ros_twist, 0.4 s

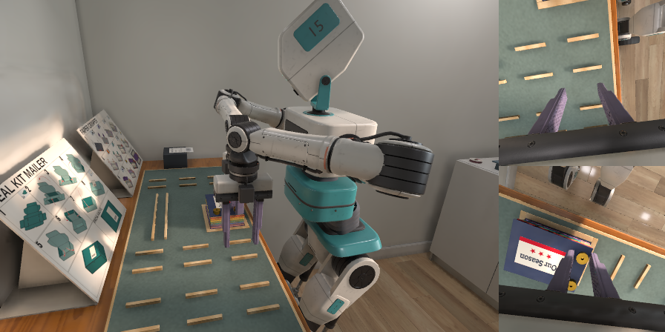R 355 96 71, 0 0 -100, -24 97 0, 31. L 380 294 91, 1 0 -100, -100 -2 -1, 60. Base. Camera 503 885 505, -21 -91 -35, -98 21 3

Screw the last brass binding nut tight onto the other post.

right_twist: {linear: {x: -0.001, y: 0.000, z: 0.000}, angular: {x: 0.00, y: 0.01, z: 2.20}}
right_gripper: {position: 0.031}
left_twist: {linear: {x: 0.000, y: 0.000, z: 0.000}, angular: {x: 0.00, y: 0.00, z: 0.00}}
left_gripper: {position: 0.060}
cmd_vel: {linear: {x: 0.000, y: 0.000}, angular: {z: 0.000}}
